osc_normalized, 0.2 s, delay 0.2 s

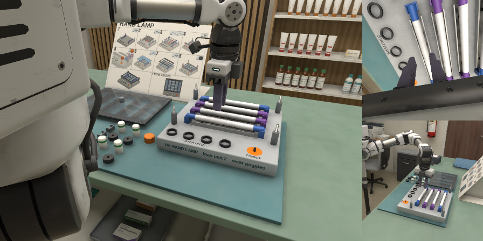R 727 -66 126, 0 0 -100, 100 -7 0, 27. Base. Camera 145 -184 394, 82 32 -48, 36 -93 1

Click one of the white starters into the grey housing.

[-0.064, 0.236, 0.004, -0.002, 0.000, -0.214, 0.41, 0.000, 0.000, 0.000]
